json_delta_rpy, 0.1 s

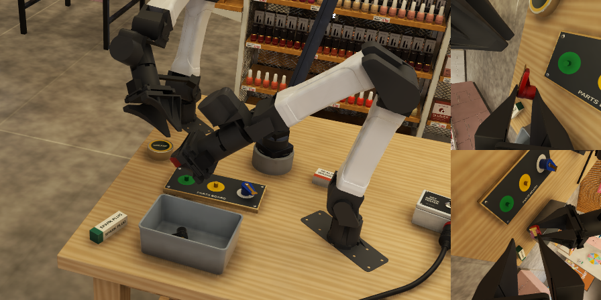R 243 -83 125, 15 71 -69, -28 70 65, 36. L 272 -11 97, 46 -59 -67, -44 50 -75, 26. Camera 941 927 828, -55 -65 -52, -79 60 9

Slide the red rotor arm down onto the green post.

{"right": {"position": {"x": 0.3, "y": 4.5, "z": -4.7}, "rotation": {"roll": 0.6, "pitch": -1.8, "yaw": -0.2}}, "left": {"grip": 0.21}}
